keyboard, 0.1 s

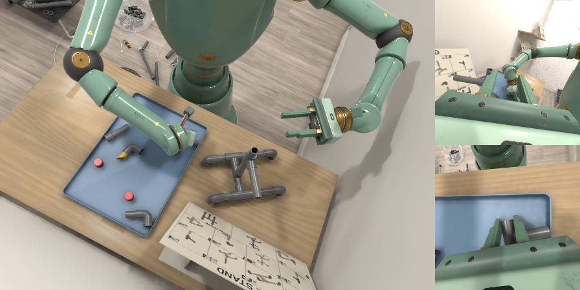R -16 900 405, 9 86 51, 97 3 -23, 25. L 256 606 306, -99 0 -15, -15 0 99, 42. Base. Camera 921, 12 92 37, 99 -12 0

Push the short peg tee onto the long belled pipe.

R> r12 x25
